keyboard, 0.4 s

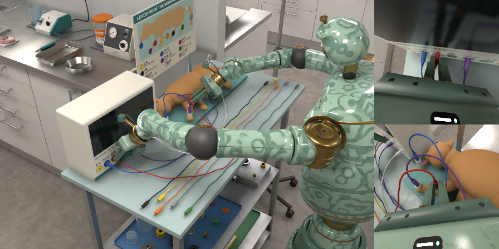R 6 931 1472, -79 57 -23, -28 0 96, 10. L -254 947 1131, -60 79 12, 58 33 75, 10. Base. Camera 1003, -1 58 81, 100 2 0

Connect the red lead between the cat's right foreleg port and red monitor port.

R> z11 L> z11
